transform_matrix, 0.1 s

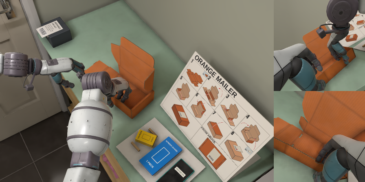R 724 -135 852, -9 1 -100, 100 -3 -9, 33, tips 21 31 153, 30 85 155, 6 85 155. L 641 12 935, 30 -20 -93, -89 28 -35, 28, tips 21 -34 153, 30 -82 155, 5 -82 154. Base. Camera 260 -704 1932, 42 40 -81, 69 -73 0
right matrix: 0.026 0.996 -0.091 0.724 1.000 -0.025 0.011 -0.135 0.009 -0.091 -0.996 0.852; gripper: 0.033; thumb: 0.021 0.031 0.153; index: 0.030 0.085 0.155; middle: 0.006 0.085 0.155
left matrix: -0.336 -0.892 0.303 0.641 -0.937 0.284 -0.203 0.012 0.095 -0.352 -0.931 0.935; gripper: 0.028; thumb: 0.021 -0.034 0.153; index: 0.030 -0.082 0.155; middle: 0.005 -0.082 0.154
base: 0.000 0.000 0.000

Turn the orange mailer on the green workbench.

right matrix: 0.025 0.996 -0.090 0.725 1.000 -0.024 0.011 -0.134 0.008 -0.090 -0.996 0.848; thumb: 0.022 0.031 0.153
left matrix: -0.317 -0.892 0.323 0.637 -0.944 0.264 -0.197 0.009 0.090 -0.367 -0.926 0.934; gripper: 0.027; middle: 0.005 -0.081 0.154
